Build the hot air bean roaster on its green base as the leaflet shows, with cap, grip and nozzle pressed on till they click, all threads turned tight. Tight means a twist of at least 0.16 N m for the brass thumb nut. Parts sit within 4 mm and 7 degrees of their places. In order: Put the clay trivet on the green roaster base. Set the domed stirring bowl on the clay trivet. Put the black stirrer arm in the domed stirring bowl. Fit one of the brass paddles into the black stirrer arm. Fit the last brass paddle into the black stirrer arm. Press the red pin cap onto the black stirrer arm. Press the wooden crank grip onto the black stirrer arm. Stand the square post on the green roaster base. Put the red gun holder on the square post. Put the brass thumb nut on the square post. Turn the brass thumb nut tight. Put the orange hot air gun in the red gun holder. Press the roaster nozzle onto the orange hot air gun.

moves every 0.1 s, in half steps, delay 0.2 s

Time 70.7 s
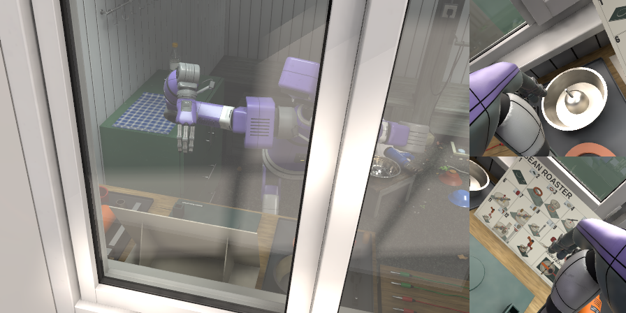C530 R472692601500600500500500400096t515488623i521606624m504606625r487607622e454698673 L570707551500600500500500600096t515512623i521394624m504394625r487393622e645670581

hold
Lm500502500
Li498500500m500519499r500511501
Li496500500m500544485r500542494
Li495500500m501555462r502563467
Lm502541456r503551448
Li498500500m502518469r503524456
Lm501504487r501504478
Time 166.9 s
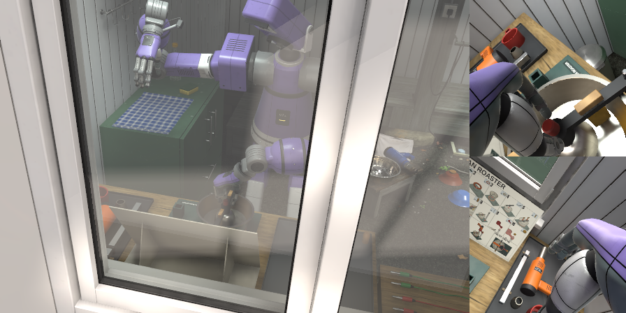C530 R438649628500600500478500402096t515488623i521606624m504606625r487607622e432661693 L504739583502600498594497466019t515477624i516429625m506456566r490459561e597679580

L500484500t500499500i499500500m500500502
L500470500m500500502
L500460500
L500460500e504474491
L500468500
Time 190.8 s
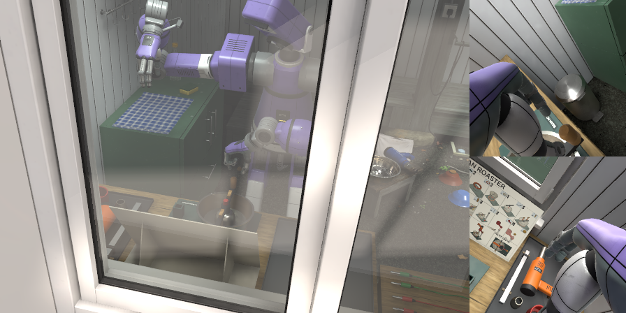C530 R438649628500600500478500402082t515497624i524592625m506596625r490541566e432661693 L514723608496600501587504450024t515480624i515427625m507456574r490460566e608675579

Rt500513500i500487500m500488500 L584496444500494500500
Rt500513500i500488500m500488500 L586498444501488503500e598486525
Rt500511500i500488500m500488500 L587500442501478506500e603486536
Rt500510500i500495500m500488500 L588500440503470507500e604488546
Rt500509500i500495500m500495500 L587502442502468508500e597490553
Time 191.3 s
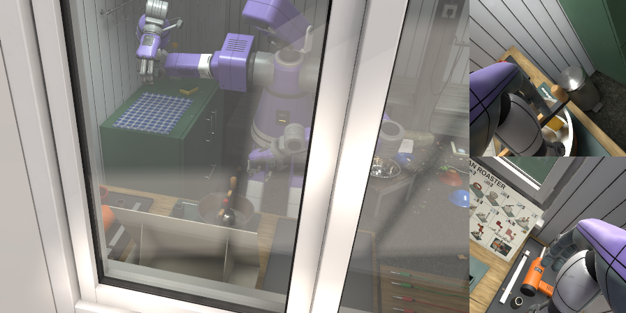C530 R438649628500600500478500402048t515514624i524575625m506580625r490541566e432661693 L533722594494600500590505456024t515480624i515427625m507456574r490460566e627673582

Rt500503500m500495500 L587502442502466508500
Rt500503500 L587502442502466508500
Rt500502499i500498499m500497499 L587502442502464508500
Rt501513497i499493498m500494498r500500498 L587504442501464510500
Rt500501500i500499500m500499500r500499500 L587506442501466510500
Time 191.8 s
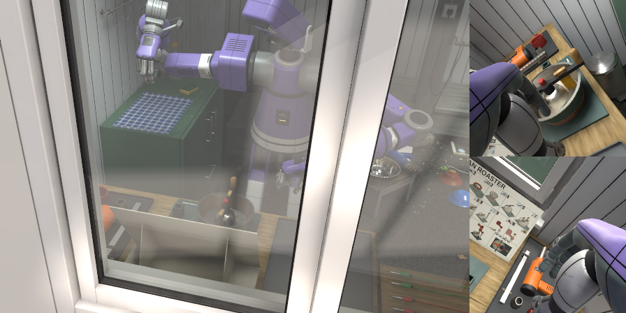C530 R438649628500600500478500402030t515524624i524568625m506569625r490541566e432661693 L559722577485599499598515489024t515480624i515427625m507456574r490460566e657669601

Rt500507499i500497500m500497499r500500499 L587506442501466510500
Rt499495501i500504501m500503501r500500501 L584508444502466508500
L580510447502468508500
Rt500495501r500500501 L566510457502474508500
L548508469501480506500
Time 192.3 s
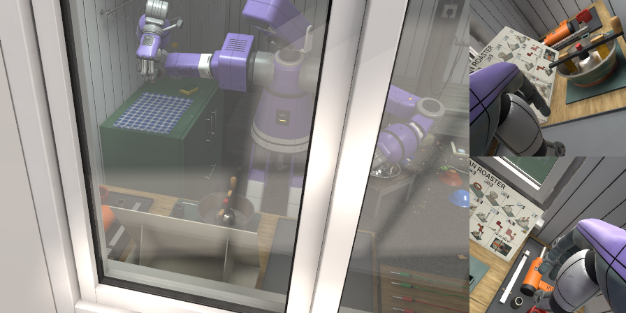C530 R438649628500600500478500402023t515529623i523566625m506567625r490540565e432661693 L579723563478597495596522518024t515480624i515427625m507456574r490460566e667666613

L525504483
L509502494500496500500
hold
hold
hold
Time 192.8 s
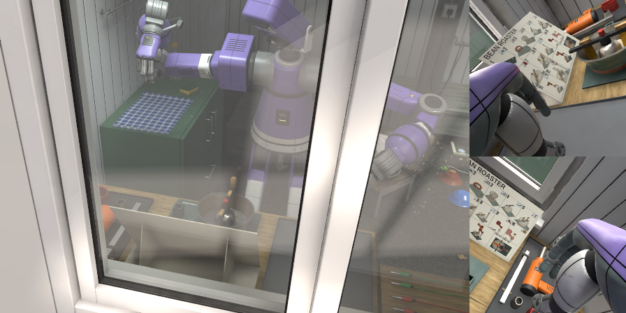C530 R438649628500600500478500402028t515525624i523568625m506569625r490540566e432661693 L588725557475597493592526530024t515480624i515427625m507456574r490460566e670664618

B500499502
B499494509
B497487519
B496480528
B496473536
B495469542
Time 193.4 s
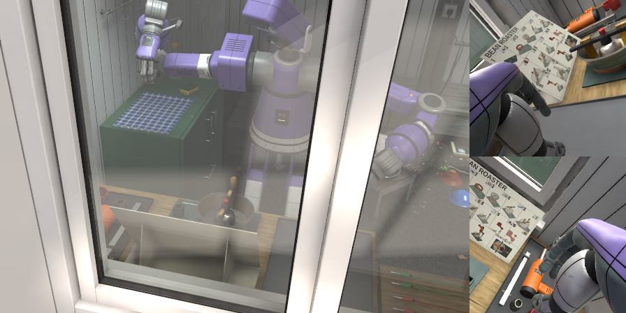C530 R438649625500600500481500402028t515525624i523568625m506569625r490540566e429661691 L589725559475597492591526532024t515480624i515427625m507456574r490460566e669664622

B495467546
B495466548
B495466548
B495469544
B495471541
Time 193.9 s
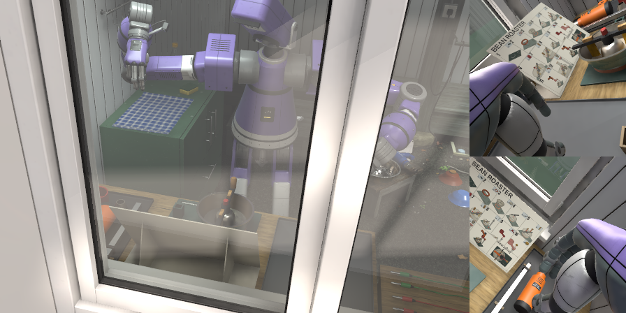C530 R430649611500600500498500400028t515525624i523568625m506569625r490540566e409661672 L591725573477597488584526547024t515480624i515427625m507456574r490460566e658664651

B496476534
B497482526
B498489516
B499495507
hold
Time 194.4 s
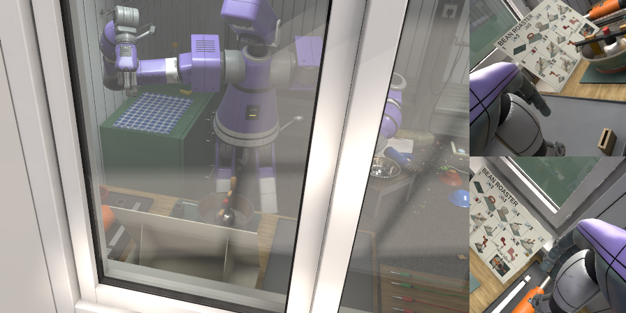C530 R426649600501600500511500401028t515525624i523568625m506569625r490540566e399661659 L590725582479597485578526558024t515480624i515427625m507456574r490460566e649664667

hold
hold
hold
R498514496499496502500
R498530489498488503500
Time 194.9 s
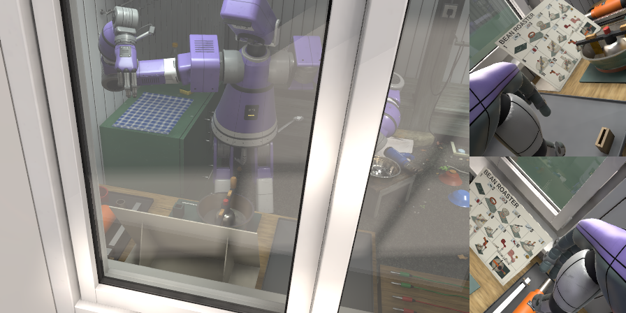C530 R427649599500600500512500401028t515525624i523568625m506569625r490540566e399661659 L591725583479597485577526558024t515480624i515427625m507456574r490460566e649664667

R497554479497480505500
R494574472498474506500
R492590468497468508500
R490596467495464508500
R492596468495464508500
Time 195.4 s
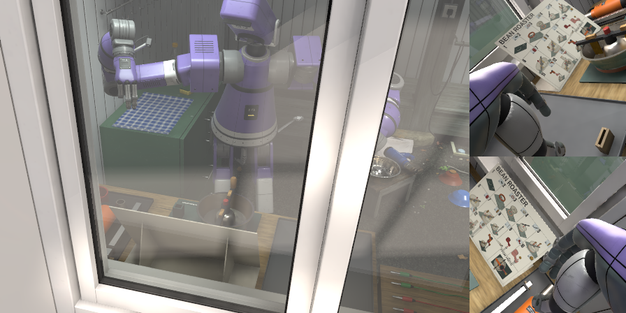C530 R425662594496600498528499404028t515525624i523568625m506569625r490540566e401671663 L591725583479597485577526558024t515480624i515427625m507456574r490460566e649664667

R492596468495466508500
R492598468495466508500e511532524
R492598468495464508500
R492598468493464510500
R492598468493464510500
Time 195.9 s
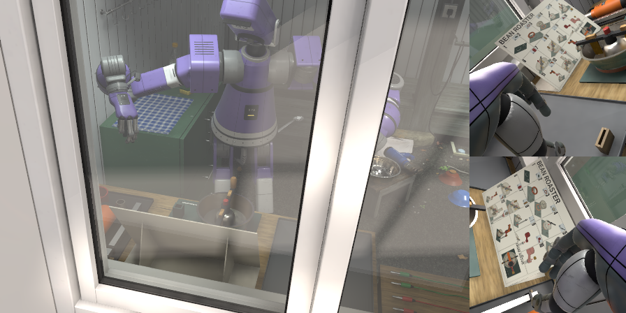C530 R423688586490599492558499418028t515525624i523568625m506569625r490540566e404681669 L591725583479597485577526558024t515480624i515427625m507456574r490460566e649664667

R492596468495464508500
R492596468495464508500
R492594468495466508500
R493596470493466510500
R491596470493466510500
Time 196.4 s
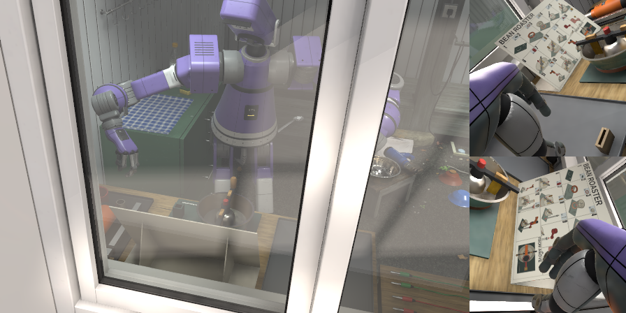C530 R421712578487598484580501440028t515525624i523568625m506569625r490540566e405684668 L591725583479597485577526558024t515480624i515427625m507456574r490460566e649664667

R491594470495464508500
R492592471495466508500
R493584474495468508500
R496562481496476507500
R496538488497486505500
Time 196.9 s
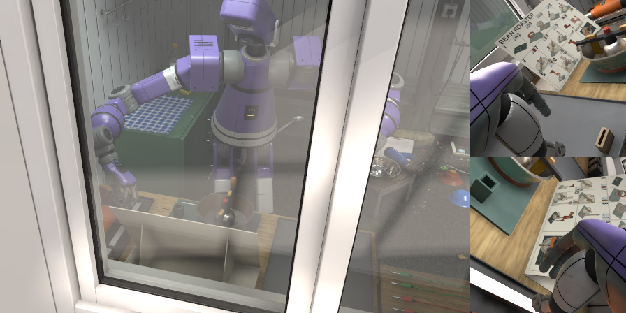C530 R418738569486596475594506468028t515525624i523568625m506569625r490540566e406686658 L591725583479597485577526558024t515480624i515427625m507456574r490460566e649664667

R499520494499494502500
hold
hold
hold
R498508499
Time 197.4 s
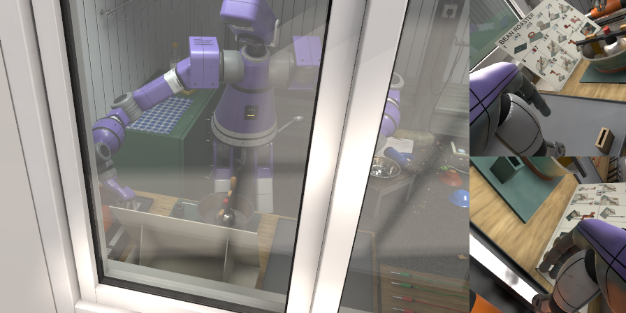C530 R418748566486595472598508480028t515525624i523568625m506569625r490540566e410690653 L591725583479597485577526558024t515480624i515427625m507456574r490460566e649664667

R498520496499500502500
R500538493
R498550492
R498550492
R497544493
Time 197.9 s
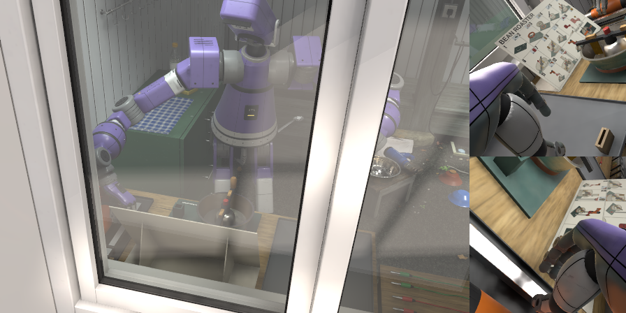C530 R417753565485595471597509479028t515525624i523568625m506569625r490540566e411693652 L591725583479597485577526558024t515480624i515427625m507456574r490460566e649664667

R498530496
R499518497
R498506499
hold
hold
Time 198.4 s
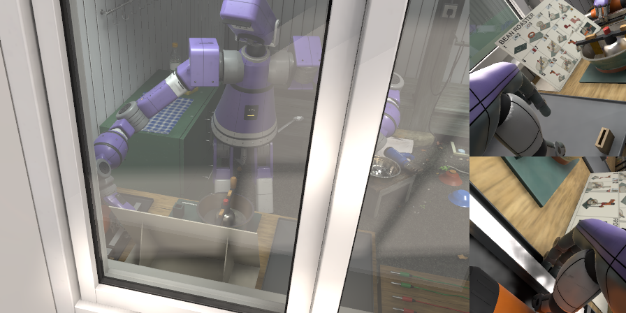C530 R417762564485595471597509479028t515525624i523568625m506569625r490540566e415697648 L591725583479597485577526558024t515480624i515427625m507456574r490460566e649664667

Rt500505500i500496500m500495500
hold
Ri500496500m500495500
Rt500504500i500496500m500495500
Ri500496500m500495500
Rt500499500i501500500m500499500
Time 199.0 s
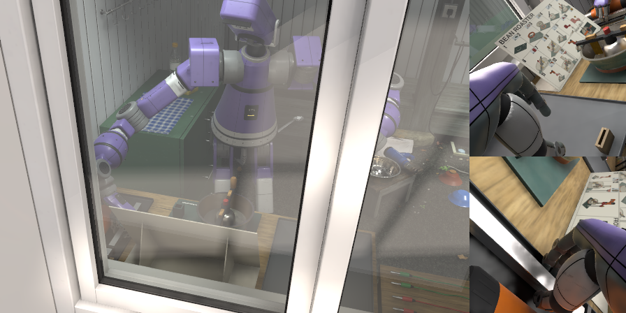C530 R417762564485595471597509479018t515530624i523563625m506563626r490540566e415697648 L591725583479597485577526558024t515480624i515427625m507456574r490460566e649664667

Rt501512496i499495498m500495497r500500499
Rt502525490i498489496m500489494r500500497
Rt504534485i497484494m499484492
Rt504531486r500500497
R500496500t504531486i498484494m499484492r500500497
R500492500
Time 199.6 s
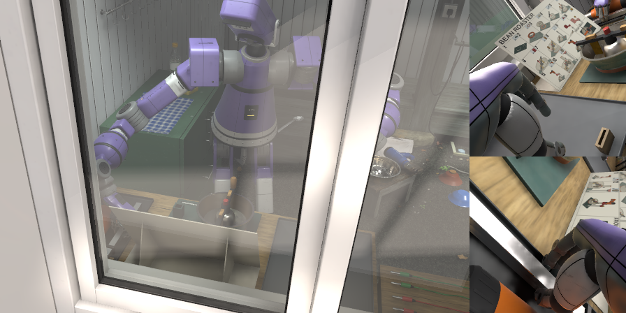C530 R417762564485595471597509479014t515533623i523562625m506562625r490540563e415697648 L591725583479597485577526558024t515480624i515427625m507456574r490460566e649664667

R500480500r500500497
R500462500
R500446500r500501497
R502440501
R500446500
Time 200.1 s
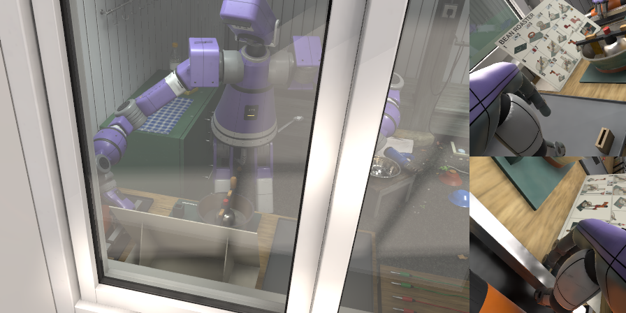C530 R417755564485595471597509479014t516533623i523562625m506562625r490541559e413694650 L591725583479597485577526558024t515480624i515427625m507456574r490460566e649664667

R500462500r500501498
R500478500
R500488500
hold
hold
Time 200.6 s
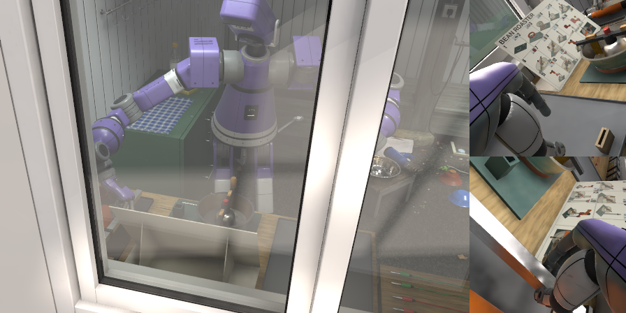C530 R417746564485595471597509479014t516533623i523562625m506562625r490542556e410690651 L591725583479597485577526558024t515480624i515427625m507456574r490460566e649664667

hold
R505488503
R511474509
R520458517
R528452523e480470527
R526458522
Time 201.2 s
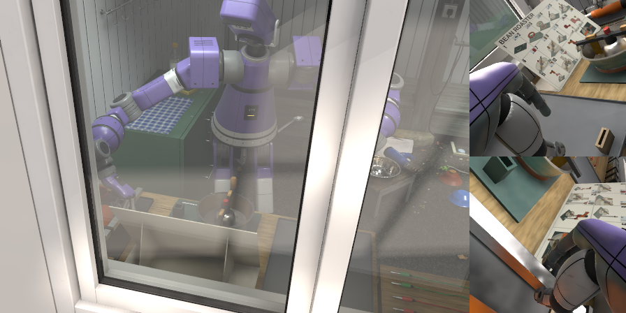C530 R418742565485595471597509479014t516533623i523562625m506562625r490542556e408688654 L591725583479597485577526558024t515480624i515427625m507456574r490460566e649664667

R520474517
R511488509
hold
hold
hold
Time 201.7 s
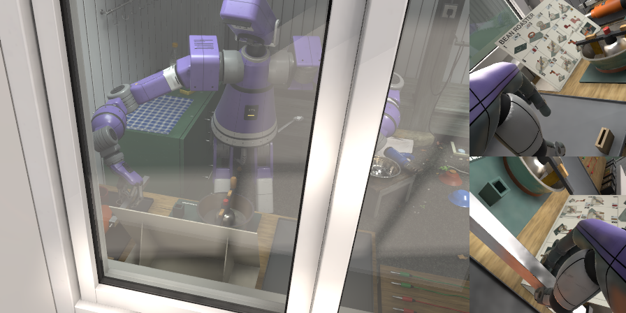C530 R423735569485595471597509479014t516533623i523562625m506562625r490542556e406684658 L591725583479597485577526558024t515480624i515427625m507456574r490460566e649664667

B500499497
Rt503530487r500501500 B501494489
B502486477
B503478466
B504473457
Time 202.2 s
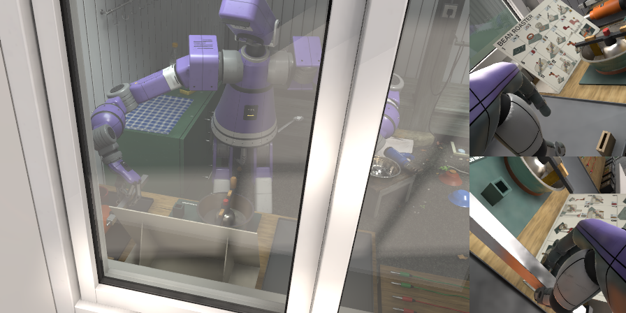C530 R418734572484594471597509476014t516533623i523562625m506562625r490543556e402684661 L586725580478597485579526556024t515480624i515427625m507456574r490460566e646664662

B505469450
B505467446
B504467447
B504468449
B503471454
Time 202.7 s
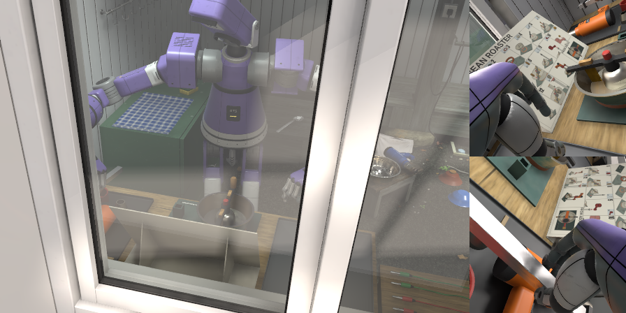C530 R383735589480595475591509459014t516533623i523562625m506562625r490543556e384684680 L549725567476597490588526540024t515480624i515427625m507456574r490460566e624664637

B503477463
B502484474
R506496499502500501500 B502492485
hold
hold
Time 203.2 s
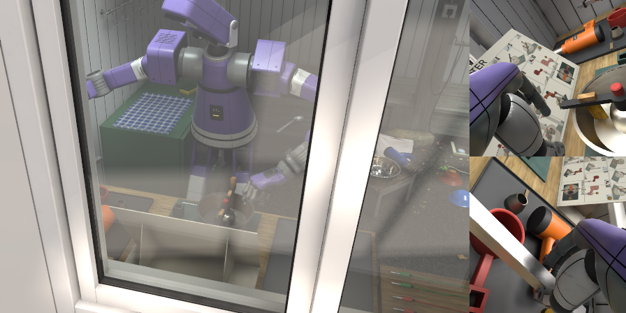C530 R362735605477595477585509448014t516533623i523562625m506562625r490543556e375684693 L524725562476597493592525529024t515480624i515427625m507456574r490460566e608664623

hold
hold
R499500502
hold
hold
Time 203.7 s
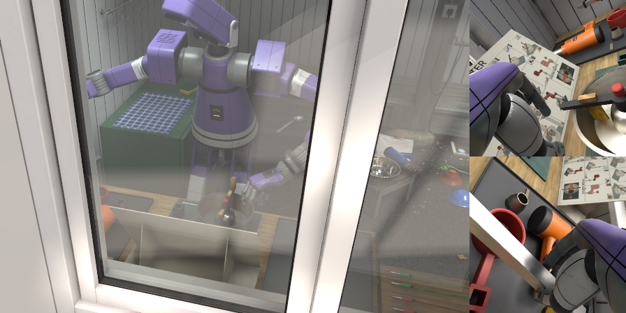C530 R362735605476595478585509448014t516533623i523562625m506562625r490543556e374684694 L524725562475597493592526529024t515480624i515427625m507456574r490460566e607664622

R509494497496502500500
R520486491490502501500
R535476482481504500500
R547470475472508499500
R556466472467508500500
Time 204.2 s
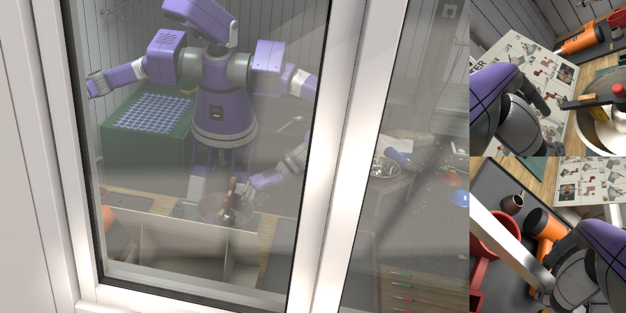C530 R366732602476593471584505446014t516533623i523562625m506562625r490543556e376686696 L524725562475597493592526529024t515480624i515427625m507456574r490460566e607664622

R563462469464508501500
R564462470465510499500
R570466473465508499500
R573468478465506503500
R576468482465504506500
